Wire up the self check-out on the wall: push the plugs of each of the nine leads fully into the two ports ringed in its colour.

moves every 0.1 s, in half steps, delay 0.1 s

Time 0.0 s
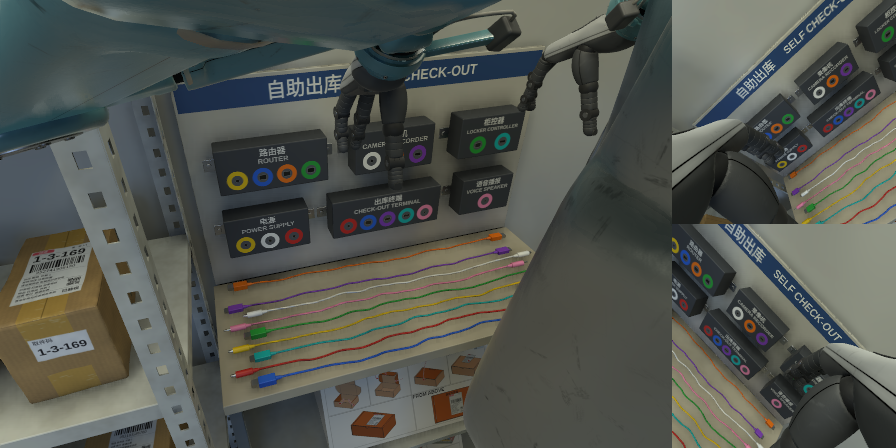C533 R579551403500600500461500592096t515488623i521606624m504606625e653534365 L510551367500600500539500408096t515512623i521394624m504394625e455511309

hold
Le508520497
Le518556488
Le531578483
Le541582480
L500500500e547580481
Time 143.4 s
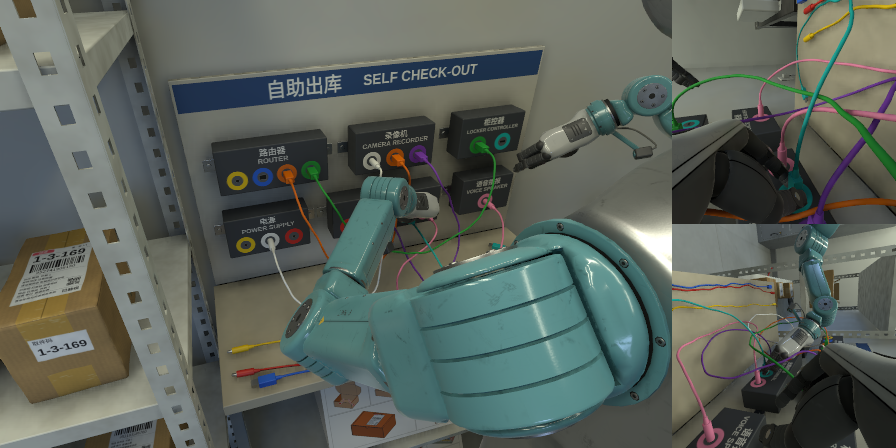C533 R595596446463575556414495449012t515528624i515566626m506543574e682587392 L537622448482566573403502475001t519463624i516440625m507455563e496601344

R523602497500472506500
R519602506502472505500
R516604513503472503500
R513604521506472502500
R508598534508474501500
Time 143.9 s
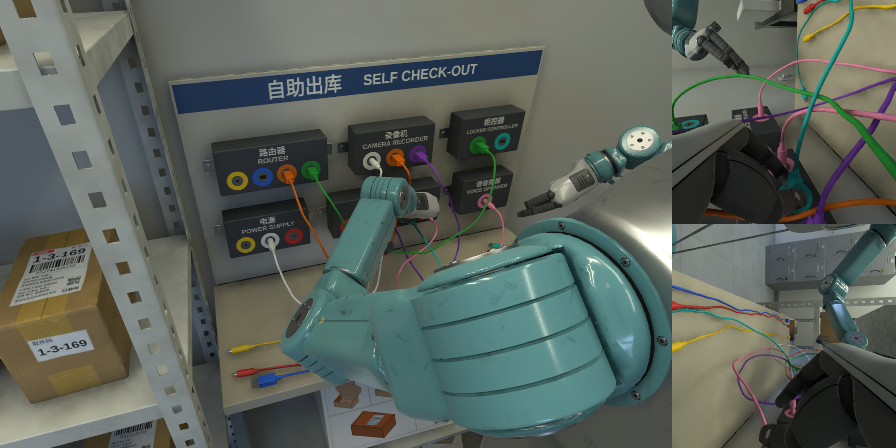C533 R600623446447571545430492429012t515528624i515566626m506543574e680596387 L537622448482566573403502475001t519463624i516440625m507455563e496601344

R503590545511474500500
R496574555512474498500
R491554557512476498500
R489534552509484499500
R488522543505494498500
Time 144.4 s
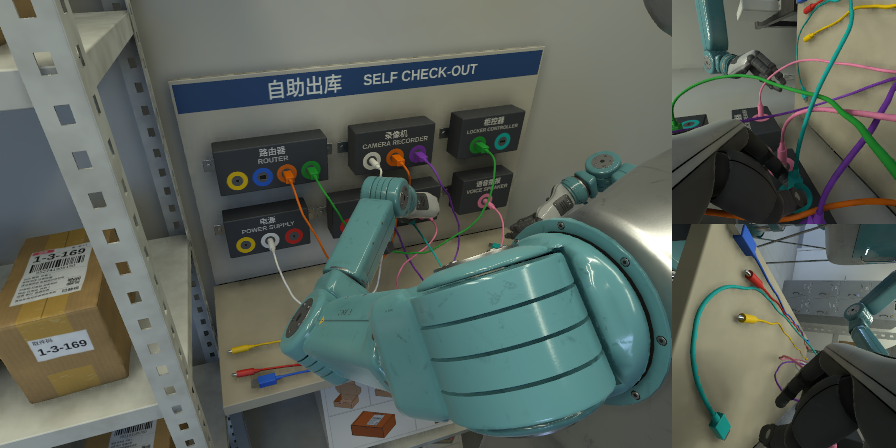C533 R599639458436567539447499415012t515528624i515566626m506543574e663598397 L536622448482566573403502475001t519463624i516440625m507455563e496601344

R493512527
R496506514
hold
hold
hold
hold
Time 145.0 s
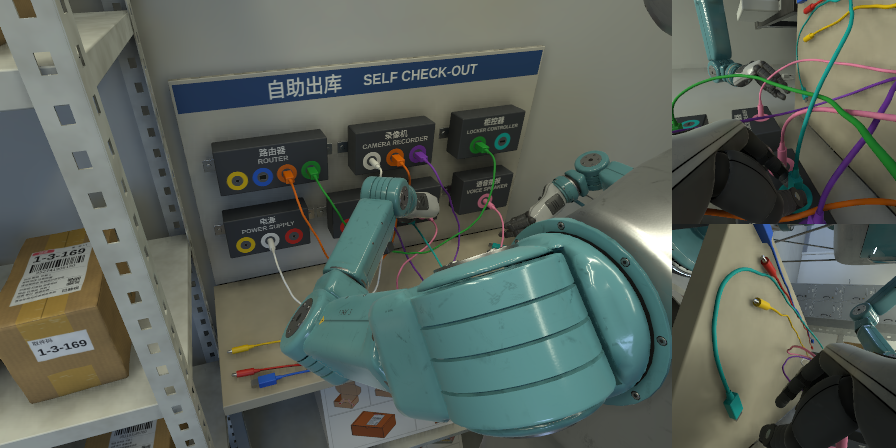C533 R598640461437567540447500415012t515528624i515566626m506543574e659597399 L537622448482566573403502475001t519463624i516440625m507455563e496601344

hold
R499504508
hold
R498504506
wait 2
R499524502
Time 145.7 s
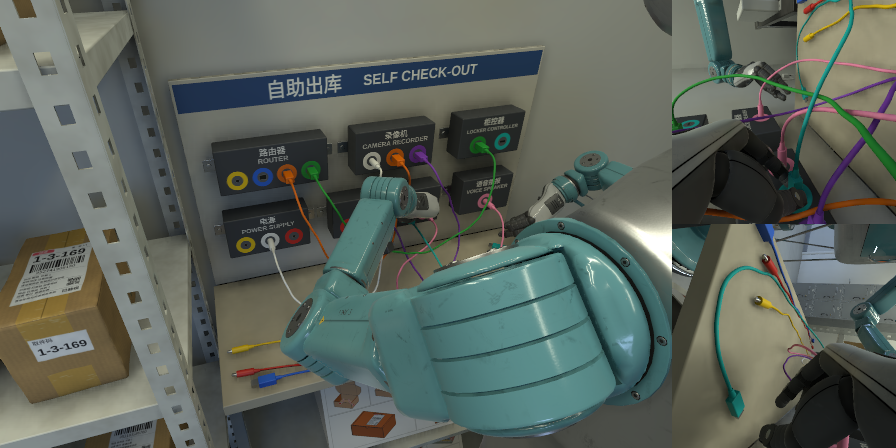C533 R598641462437567540447500415012t515528624i515566626m506543574e659596400 L536622448482566573403502475001t519463624i516440625m507455563e496601344

R501546498500498500500
R501554498
R499548502
R498536504
R499526502
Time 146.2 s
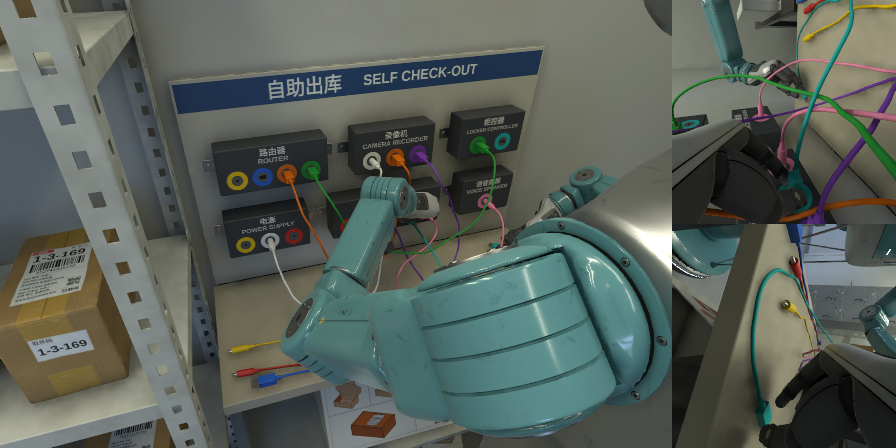C533 R598651462437567539448500415012t515528624i515566626m506543574e654598400 L536622448482566573403502475001t519463624i516440625m507455563e496601344

R499516502
R499508502498500499500
Ri500500499
hold
Rt501503500i501495500
R498504504t501505500i500496500
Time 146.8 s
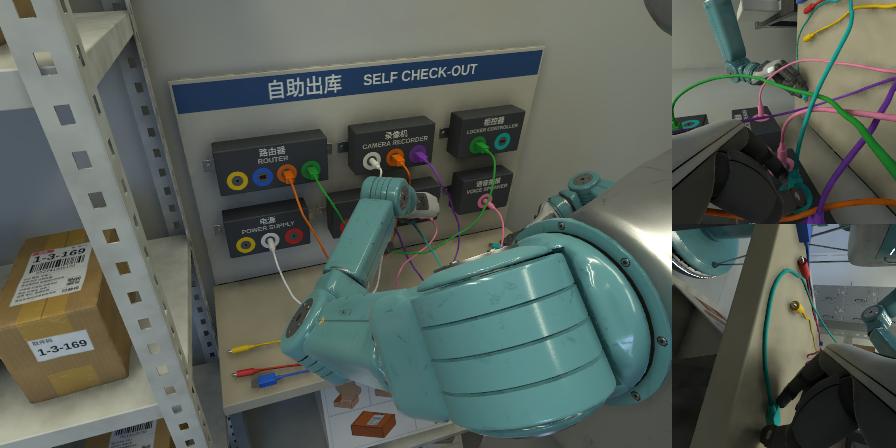C533 R598653461436567539448500415012t514528624i515566625m506543574e653598401 L537622448482566573403502475001t519463624i516440625m507455563e496601344

Ri500495500
Rt501505500i501493500
Rt501505500
Rt501505500i501493500
Rt501504499i501494498
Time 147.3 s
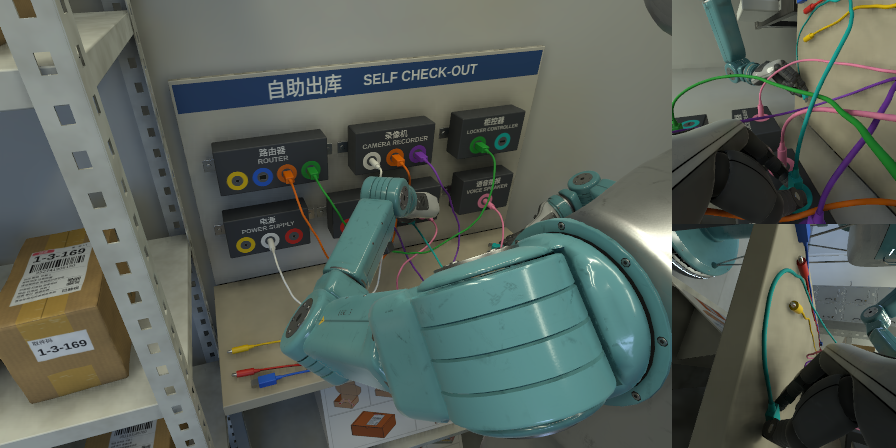C533 R598652461436567539448500415004t515533625i515562627m506543574e653598401 L537622448482566573403502475001t519463624i516440625m507455563e496601344

Rt501510496i502488495m500500498
Rt502516494i503482493m500500497
Rt502517494i503482493m500500497
Rm500500497
R502502501t502518494i504480493m500500497 L485506515
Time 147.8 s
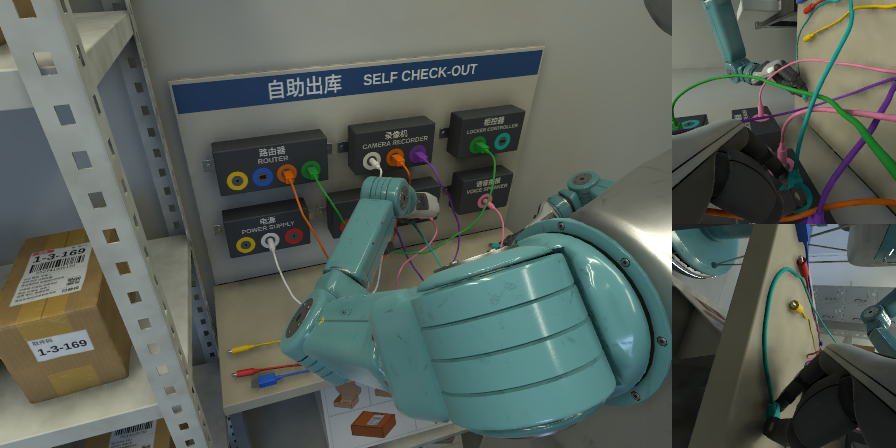C533 R598652461436567539448500415002t515535624i515560626m507544571e653598401 L536622448482566573403502475001t519463624i516440625m507455563e496601344

R504490491t502519493i504479492m500500497 L492504508t500473487i505529486m499500502
R508478475m500500497 L498502499t497493497i501511496m500503504
R508472449501500498500t502517494i501482493m500500497 L498502499t496507501i499497500m499501509
R508470425500500494500t503515495i501484494m500500497e583514442 Lt496509501i499495500m500500508
R509462412501502492500t503513496i501486495m500500497e590502440 Lt497509501i500495500m500499506
